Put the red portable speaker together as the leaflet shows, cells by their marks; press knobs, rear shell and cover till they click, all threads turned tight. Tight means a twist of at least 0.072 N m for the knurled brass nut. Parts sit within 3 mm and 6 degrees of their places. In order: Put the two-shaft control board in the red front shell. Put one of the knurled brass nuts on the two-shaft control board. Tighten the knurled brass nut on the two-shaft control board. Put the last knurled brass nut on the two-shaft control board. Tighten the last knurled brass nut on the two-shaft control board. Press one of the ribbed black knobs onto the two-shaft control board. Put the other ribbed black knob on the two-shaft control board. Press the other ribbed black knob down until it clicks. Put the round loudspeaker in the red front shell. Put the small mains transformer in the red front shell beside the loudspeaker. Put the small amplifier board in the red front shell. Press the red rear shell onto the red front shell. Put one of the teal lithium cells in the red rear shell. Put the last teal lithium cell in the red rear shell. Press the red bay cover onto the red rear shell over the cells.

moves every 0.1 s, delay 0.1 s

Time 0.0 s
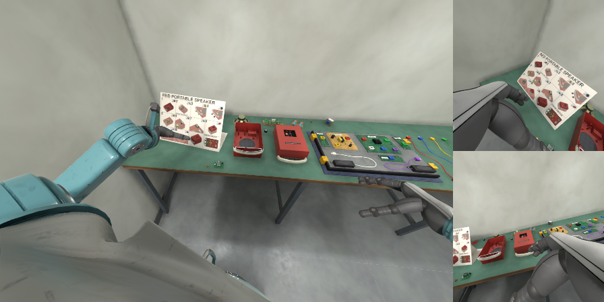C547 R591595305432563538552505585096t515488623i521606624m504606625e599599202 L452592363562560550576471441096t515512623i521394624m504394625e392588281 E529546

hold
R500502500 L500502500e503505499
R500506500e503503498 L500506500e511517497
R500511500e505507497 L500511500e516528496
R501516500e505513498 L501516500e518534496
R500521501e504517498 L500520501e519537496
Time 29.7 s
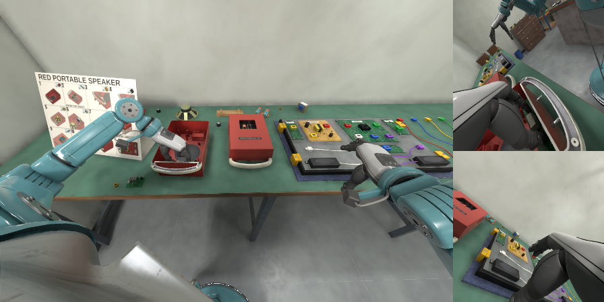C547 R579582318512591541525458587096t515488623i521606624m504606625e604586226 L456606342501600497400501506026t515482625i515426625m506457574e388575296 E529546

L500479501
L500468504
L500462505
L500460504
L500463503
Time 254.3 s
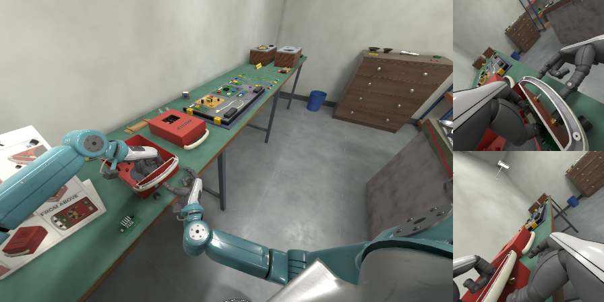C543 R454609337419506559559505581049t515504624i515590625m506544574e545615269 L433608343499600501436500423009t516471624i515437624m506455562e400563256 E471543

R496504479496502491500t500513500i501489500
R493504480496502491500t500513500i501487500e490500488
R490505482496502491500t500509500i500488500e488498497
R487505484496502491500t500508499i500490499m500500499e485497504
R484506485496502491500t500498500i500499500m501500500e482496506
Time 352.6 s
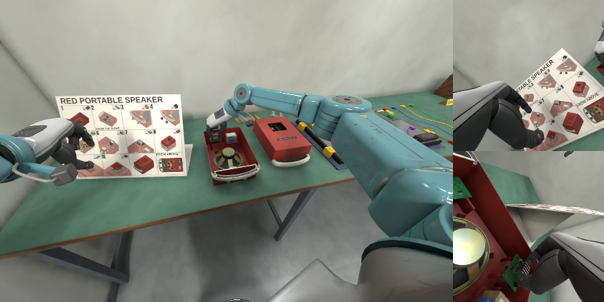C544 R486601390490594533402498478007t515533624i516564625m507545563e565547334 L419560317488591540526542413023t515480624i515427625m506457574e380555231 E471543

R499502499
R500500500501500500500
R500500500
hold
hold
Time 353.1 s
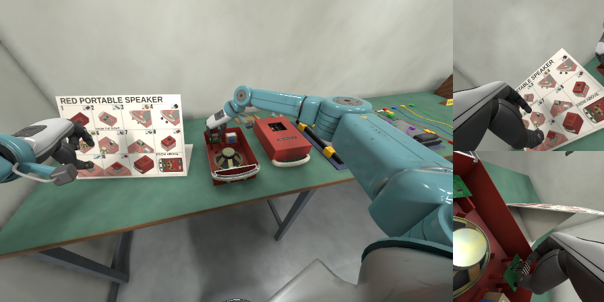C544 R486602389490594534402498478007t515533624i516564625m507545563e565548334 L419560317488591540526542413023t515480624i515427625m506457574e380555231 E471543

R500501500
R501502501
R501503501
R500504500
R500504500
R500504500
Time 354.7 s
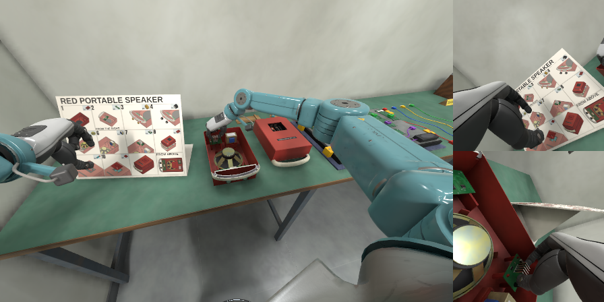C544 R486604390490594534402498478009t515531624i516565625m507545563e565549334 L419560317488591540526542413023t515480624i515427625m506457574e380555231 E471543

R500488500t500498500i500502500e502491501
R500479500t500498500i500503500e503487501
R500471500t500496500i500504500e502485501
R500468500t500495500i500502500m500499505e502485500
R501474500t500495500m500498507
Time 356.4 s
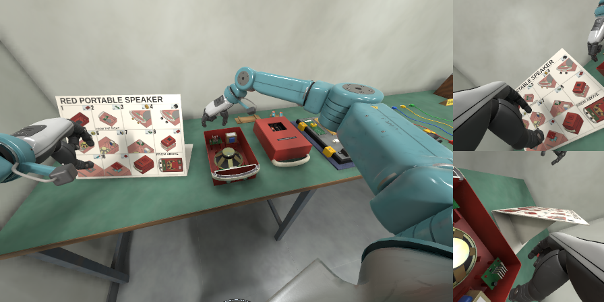C544 R486588390490594534402498478060t515501625i515597623m505554598e566541334 L419560317488591540526542413023t515480624i515427625m506457574e380555231 E471543

Rt500472483i506524486m500559502
Rt500488490m501529493
Rt500495495m501512495
hold
R502500500500501500500t500503502i500498502m500501500
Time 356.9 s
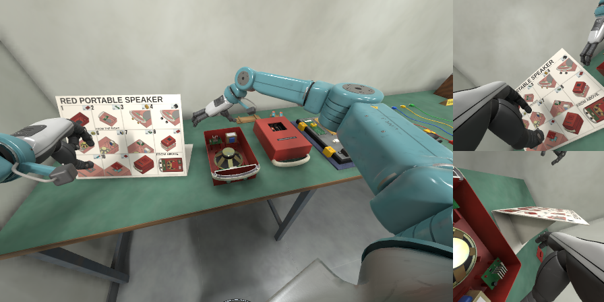C544 R486588390490594534402498478096t515464607i521629607m504630609e566541334 L419560317488591540526542413023t515480624i515427625m506457574e380555231 E471543

R505500499499503500500t500503502i500498502m500498501
R511499499498507500500t500502501m500497502
R517499499498511500500i500501500m500499500
R524499499497514500500t500504503i500498502m500498501
R528499498496516499500t500502503i500498503m500498502
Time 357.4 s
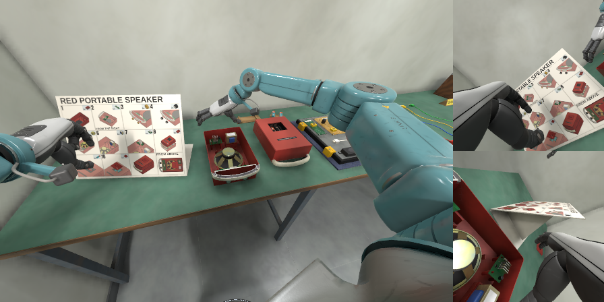C544 R492588389494595532400497491096t515466608i521628608m504627610e571540333 L419560317488591540526542413023t515480624i515427625m506457574e380555231 E471543

R529499498496518500500t500502501i500498501m500499501
R529499498496518500500t500499500i500499501m500499501e525491490
R530499498495518500500
R530498498495518501500
R530500498496518501500
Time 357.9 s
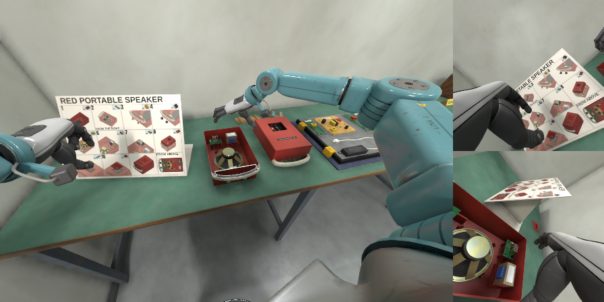C544 R509587388505597524404498527096t515468610i521626611m504626612e587536327 L419560317488591540526542413023t515480624i515427625m506457574e380555231 E471543

R530499498496518501500
R530499498496518501500
R531499498496517502500
R531499499496517502500
R530499499496518502500
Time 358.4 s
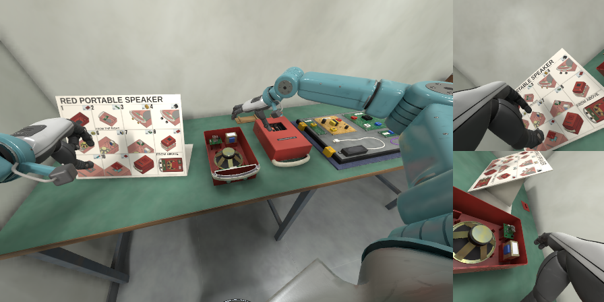C544 R526587387508599515417498556096t515468610i521626611m504626612e598536321 L419560317488591540526542413023t515480624i515427625m506457574e380555231 E471543

R530499498496518502500
R531499498497518502500
R531499498497518502500
R531499499497518503500
R531499498497518503500
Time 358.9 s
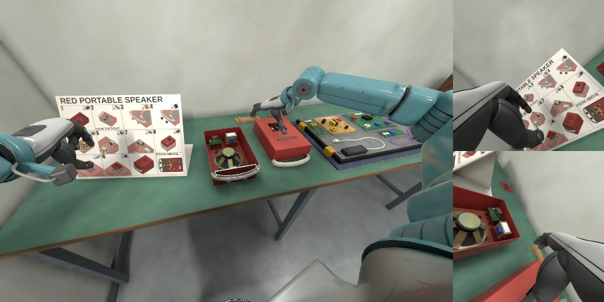C544 R541586386507599507438499579096t515468610i521626611m504626612e605537315 L419560317488591540526542413023t515480624i515427625m506457574e380555231 E471543

R531499498498518503500
R530499498498517503500
R530500498498517504500
R528503498498516503500
R523508498498513502500
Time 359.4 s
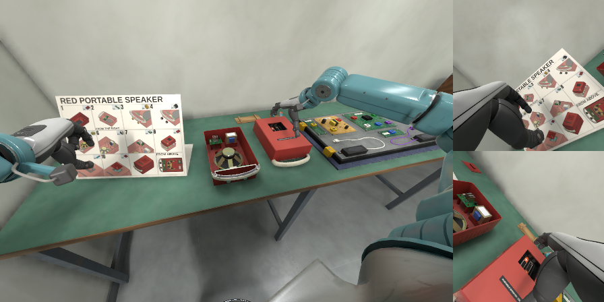C544 R558586384501600501470500595096t515468610i521626611m504626612e613539306 L419560317488591540526542413023t515480624i515427625m506457574e380555231 E471543

R515513499499509502500
R508518500
R503517500500501500500
R501513500
R500507500
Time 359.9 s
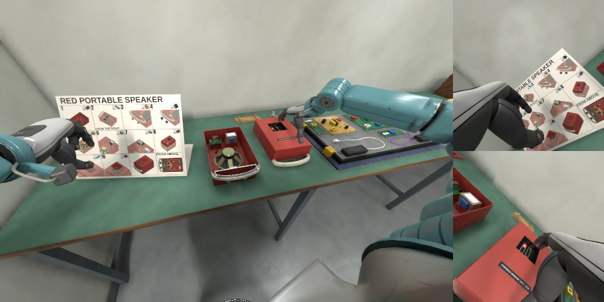C544 R563593384500600500478500597096t515468610i521626611m504626612e615540304 L419560317488591540526542413023t515480624i515427625m506457574e380555231 E471543

R500503500
hold
hold
hold
R499503500
R500507500
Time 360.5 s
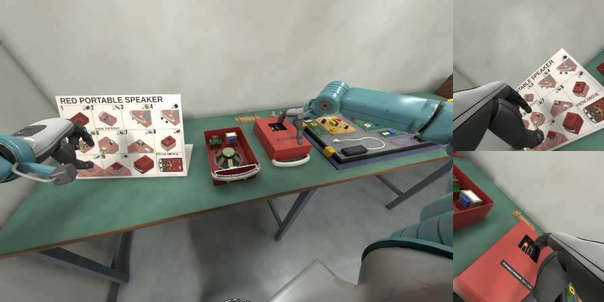C544 R563595384500600500478500597096t515468610i521626611m504626612e614540304 L419560317488591540526542413023t515480624i515427625m506457574e380555231 E471543

R500514500
R500518500500501500500
R500518500
R500516500
R500512500
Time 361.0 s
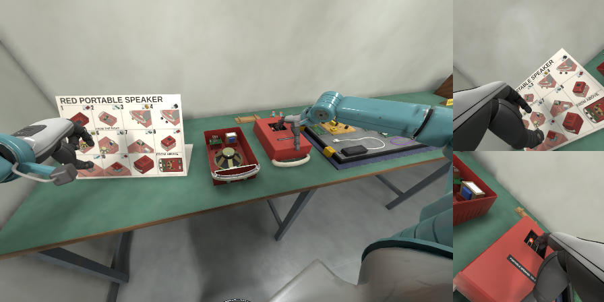C544 R563602384500600500478500598096t515468610i521626611m504626612e614541305 L419560317488591540526542413023t515480624i515427625m506457574e380555231 E471543

R500507500
hold
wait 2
Rt500505504i500494505m500495505
Rt500510507i500489508m500490508
Rt500511508i500487509m500488509
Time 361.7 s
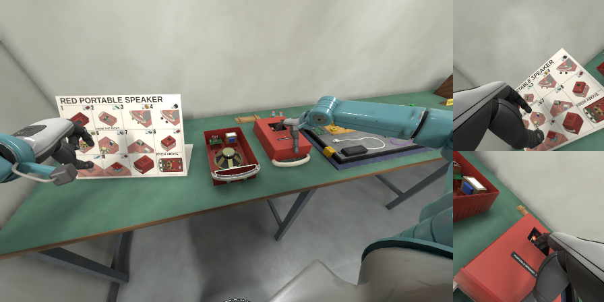C544 R562605384500600500478500598096t515468611i521625612m504625613e614541305 L419560317488591540526542413023t515480624i515427625m506457574e380555231 E471543

Rt500506504i500487508m500487508
Rt500495496i500488507m500488506
Rt500500499i500496501m500500499
Rt500502500i500498500m500504497
Rt500503501i500499499m500504497
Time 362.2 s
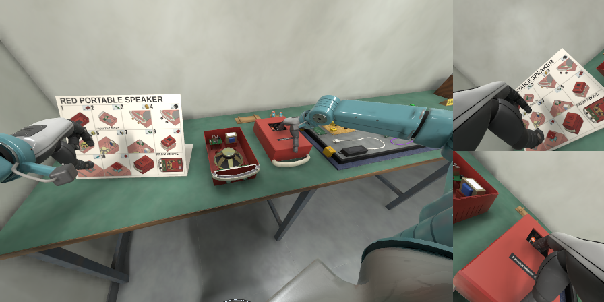C544 R562604385500600501478499598096t515471613i521613621m504610623e614541305 L419560317488591540526542413023t515480624i515427625m506457574e380555231 E471543

Rt500505502i500494502m500497501
Ri500492503
Rt500505502i500491504
R501500500t500504502i500490504m500496502
R501498500t499504502i500489504
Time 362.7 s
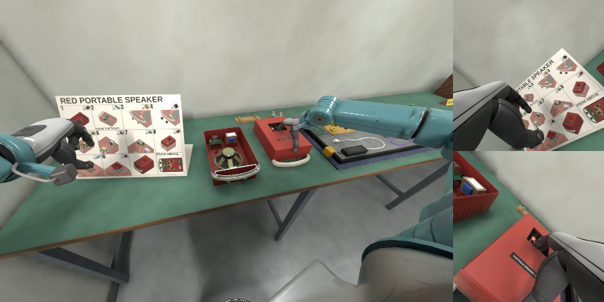C544 R562605384500600500478500598096t516477616i521612620m504611622e614541305 L419560317488591540526542413023t515480624i515427625m506457574e380555231 E471543

R500494500i499487504m500495501
R500487500t498504502
R498478499
R495470498t499506502i499487504m500495501
R488463495t499508502i499487504
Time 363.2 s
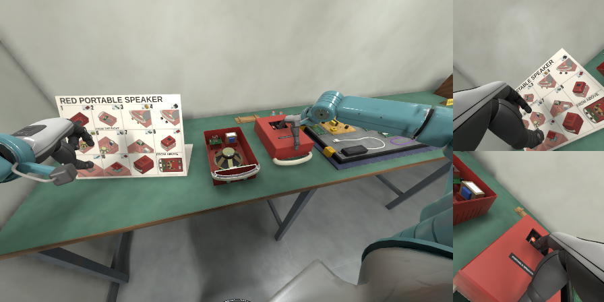C544 R562598384500600500478500598096t515477617i521611621m504610623e614540304 L419560317488591540526542413023t515480624i515427625m506457574e380555231 E471543

R480459491t500509503i500486504
R472459487t499509503i500485505m500494501
R465464484t499510503i499484505
R459472481501500500500i499483505m500493501e488490515
R454482479t499511503i499481505e485488518
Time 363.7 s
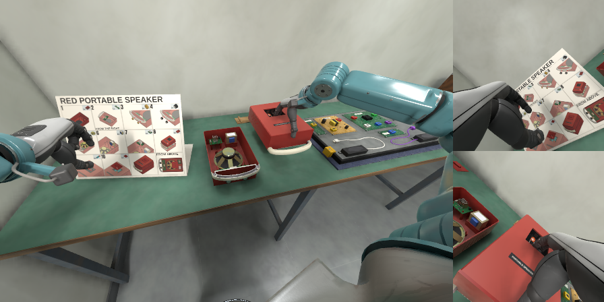C544 R551581378500600500478500598096t515478618i522611621m504610623e612538307 L419560317488591540526542413023t515480624i515427625m506457574e380555231 E471543

R451490477e481489521
R450496477t499512504i499479505m501492501e476491523
R449498478t498513504i499478505e472489524
R449499476501500501500
R451501477t499516505i499478505m500491501
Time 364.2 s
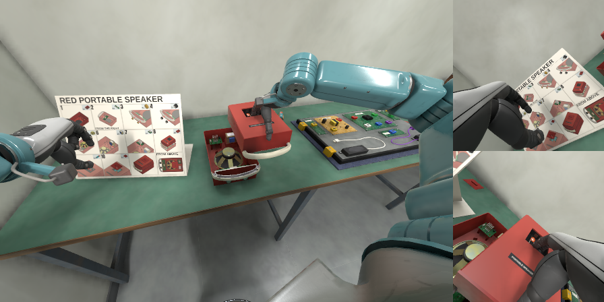C544 R525575366500600500478500598096t515478618i522610621m504610623e600532318 L419560317488591540526542413023t515480624i515427625m506457574e380555231 E471543

R454503479
R463505483t499518505i499477505
R475508487
R486510493t499520505i499475505m500490501e487499506
R494512498
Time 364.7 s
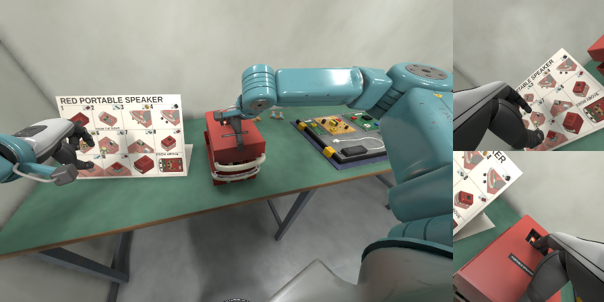C544 R504578356500600501479499598096t515478618i522610621m504610623e583530328 L419560317488591540526542413023t515480624i515427625m506457574e380555231 E471543

R499509500t499521505i498473505m500489501
R500506500
Rt499523506i498471506m500488502
R500500500
R500499500501500500500t499524506i499470505
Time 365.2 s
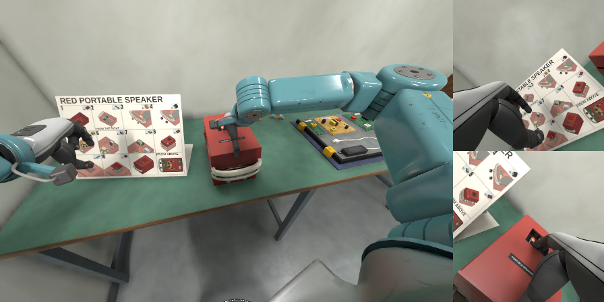C544 R502583356500600501479499598096t515478618i521610621m504609623e582531329 L419560317488591540526542413023t515480624i515427625m506457574e380555231 E471543

Rt499526506i499469505m501487501
hold
R500499500501500501500t499528507i499468505
R500499500500499503500
R500499500500499504500t499530507i499466505m500486501
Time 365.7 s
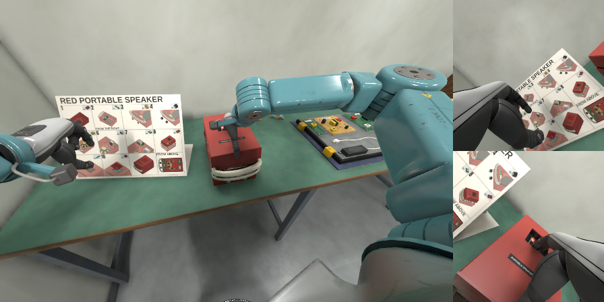C544 R502583356499600501479498598096t515478618i522609622m504609623e582531329 L419560317488591540526542413023t515480624i515427625m506457574e380555231 E471543

R500500500500500504500
R499500500500500503500t499532507i498466504
hold
Rt500534507i498464504m501485501
hold
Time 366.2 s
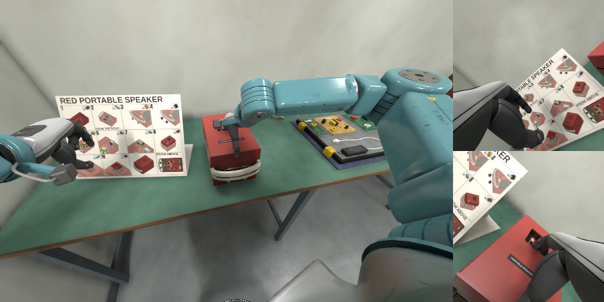C544 R502583356494600500478498597096t515477618i521608622m504608623e584532328 L419560317488591540526542413023t515480624i515427625m506457574e380555231 E471543

Rt500536507i499463504
hold
R500500500500500500500t500537507i498461504m500484501
R500502500
R500503500
